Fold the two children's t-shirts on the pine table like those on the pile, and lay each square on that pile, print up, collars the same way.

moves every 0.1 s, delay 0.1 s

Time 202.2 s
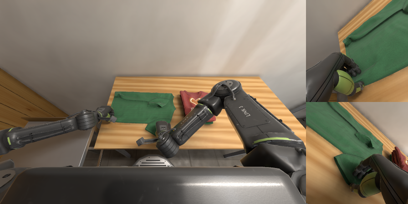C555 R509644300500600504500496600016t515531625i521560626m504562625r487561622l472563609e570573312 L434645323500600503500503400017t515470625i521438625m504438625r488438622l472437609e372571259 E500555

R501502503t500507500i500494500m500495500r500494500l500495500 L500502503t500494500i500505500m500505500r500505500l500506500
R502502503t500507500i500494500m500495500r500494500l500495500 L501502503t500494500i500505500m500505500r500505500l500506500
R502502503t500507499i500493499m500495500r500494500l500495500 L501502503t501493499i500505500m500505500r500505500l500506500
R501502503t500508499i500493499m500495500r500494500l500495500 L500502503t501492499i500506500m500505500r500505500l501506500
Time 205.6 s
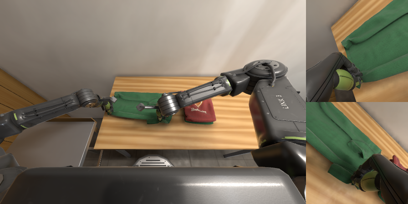C555 R510626315500597477499523597000t514544624i522548625m503553626r487547622l473549609e583553311 L434638331500598478501478402000t515460625i521447626m504451625r488453622l472451610e375570269 E500555

R501499499
hold
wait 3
R501500498
hold
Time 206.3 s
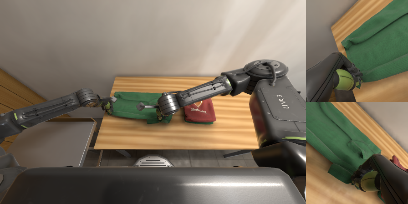C555 R510626315500597477499523597000t514544624i522548625m503553626r487547622l473549609e583553311 L434638331500598478501478402000t515460625i521447626m504451625r488453622l472451610e375570269 E500555

hold
hold
R501497503499500500500 L501498500498500501500
R501495507497500500500 L501497501497500501500
R501492512496500500500 L501496503496500500500
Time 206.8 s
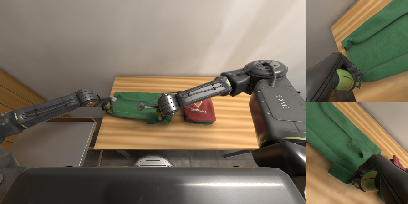C555 R510625316500597476499524597000t514544624i522548625m503553626r487547622l473549609e584552311 L434638331500597476501476403000t515460625i521447626m504451625r488453622l472451610e376570270 E500555

R501491515495500500500 L500496504495500500500
R501490519494501500500 L501496506493500500500
R501491523493501500500e500491500 L502496506492500500500e504501508
R501492525492500501500 L501496507492500500500e508499515
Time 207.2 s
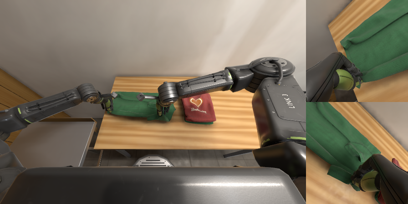C555 R510622321500595469500531595000t514544624i522548625m503553626r487547622l473549609e584550311 L434637332500595469501469405000t515460625i521447626m504451625r488453622l472451610e377570273 E500555

R500495524492500501500 L501497507492500501500
R501499523493500500500 L501498507491500501500
R501500524493500500500 L502498506491500500500
R501503525492500500500 L501500506491500500500
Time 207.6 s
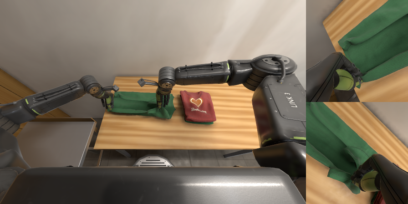C555 R510620333500590457500543590000t514544624i522548625m503553626r487547622l473549609e582550312 L434636336500590456501456410000t515460625i521447626m504451625r488453622l472451610e382570280 E500555

R501505525492500500500 L501500507492500500500
R501507524493500500500e484506505 L501500507492500500500
R502508523493500500500e484507504 L501500507491500500500
R502509522493500500500e480511505 L501500507491500500500
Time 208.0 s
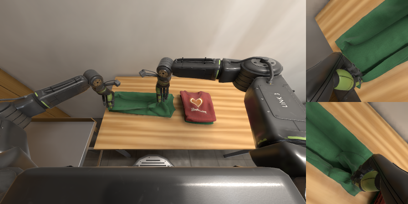C555 R510622342500585447500553585000t514544624i522548625m503553626r487547622l473549609e578552313 L434636338500584446501446416000t515460625i521447626m504451625r488453622l472451610e385571284 E500555

R502511522493500500500e479512504 L502501507492500500500
R502514520493500500500e476514504 L502502506492500500500
R501514519493500500500e472515503 L501502505492500500500
R501515516494500500500e470515503 L501503505493500501500
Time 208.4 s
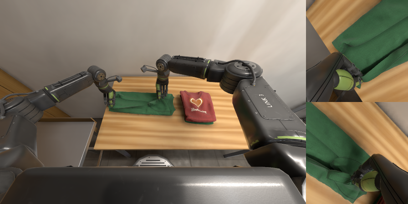C555 R510628353500577437500563577000t514544624i522548625m503553626r487547622l473549609e566558315 L434637341500575434501434425000t515460625i521447626m504451625r488453622l472451610e393572292 E500555

R501514513495500500500 L501503504494500501500
R502511509496500500500 L501502502496501500500
R502507505 L501500501498500500500
R502504501499500500500 L501500500499500500500
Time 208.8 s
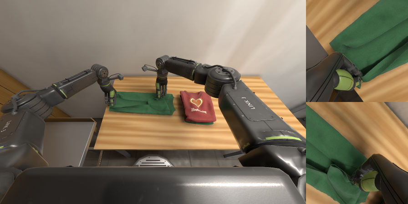C555 R510633357500572431499569572000t514544624i522548625m503553626r487547622l473549609e558562315 L434638342500570429500429430000t515460625i521447626m504451625r488453622l472451610e396573294 E500555

R501500500
hold
hold
hold
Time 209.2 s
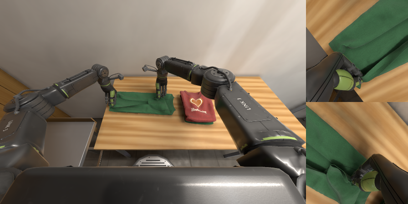C555 R510634358500572430499570572000t514544624i522548625m503553626r487547622l473549609e556563315 L434639343500569428500428431000t515460625i521447626m504451625r488453622l472451610e397573295 E500555

hold
R501498498
hold
L501498499
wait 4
R501499500501500500500 L501499499
R501499502 L501499500
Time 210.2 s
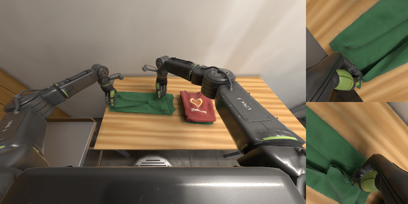C555 R510634358500572430500570572000t514544624i522548625m503553626r487547622l473549609e556563315 L434639343500569428500428431000t515460625i521447626m504451625r488453622l472451610e397573295 E500555

R502500504502500500500 L501500501
R501500504502500500500
R501500504502500500500 L501499500
R501500503502500500500 L501499500
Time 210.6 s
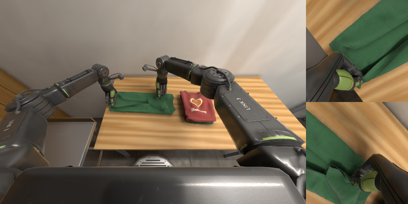C555 R511635360500573432500568573000t514544624i522548625m503553626r487547622l473549609e555563315 L434639344500569428500428431000t515460625i521447626m504451625r488453622l472451610e398573295 E500555

L501499500
R501499499
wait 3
Rt505528486
Rt504519491i498492496m501494497r500504500l499504500 Lt503476489i499513494m501502498r499496500l499496500
Rt502499498i500508502m501505499r500509500l498511501 Lt501496497i500496500m500491500r500491500l499488501
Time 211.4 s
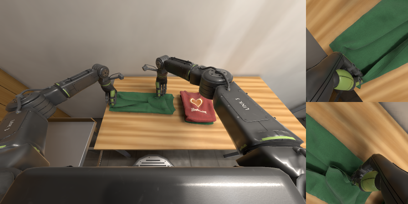C555 R511635362500574433500567574000t514544624i522548625m503553626r487547622l473549609e554564315 L434639344500570428500428430000t515460625i521447626m504451625r488453622l472451610e398573296 E500555

Rt502486500i501517500m501510499r499518500l499518500 Lt500512499i500487499m500483501r499481500l500483500
Rt501481501i500515500m501511499r500513500l500514500 Lt500517500i500486500m500487500r500486500l501483499
Rt500483501i499513500m500511500r501507499l501507499 Lt500517501i500487499m500489500r501492499l501490499
Ri499506500r501506500l501506500 Lt500507500i500495499m500495500r501495500l501494500
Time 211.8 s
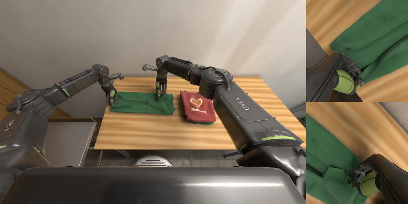C555 R511635362500574433500567574019t515530624i522564626m504564625r487563622l472566610e554564315 L434639344500569428500428431022t515472624i521434626m504435625r487436622l472432609e398573296 E500555

Rt500497500l501504500 Lt500501500r500496500
Rr500504500 Li500501500l500499500
hold
hold
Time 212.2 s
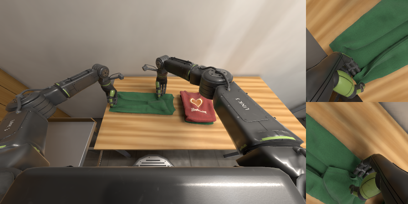C555 R511635362500574433500567574029t515525624i521568625m504569625r487569621l473571609e554564315 L434639344500569428500428431028t515475624i521432625m504432625r487431621l472429609e398573296 E500555

Rt500501500
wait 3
R501496499502500500500 L501496499502500500500
R501492499504500500500 L501493500504500500500
R501487499506500500500 L501489500507499500500
R502485499507500500500 L501486499509499499500
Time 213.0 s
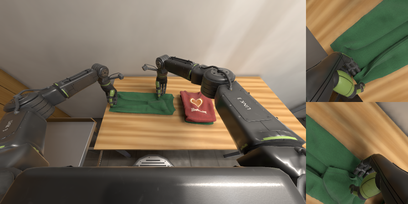C555 R510633362500577436500564577028t515525624i521568625m504569625r487569621l473571609e558561315 L434638344500572431500431428028t515475624i521432625m504432625r487431621l472429609e395572294 E500555

R501485498508500501500 L500485498511500499500
R501485497509500501500 L500485498511500500500
R501486496510500500500 L501486497511500500500
R501486495510500500500e514485500 L502487497511500500500
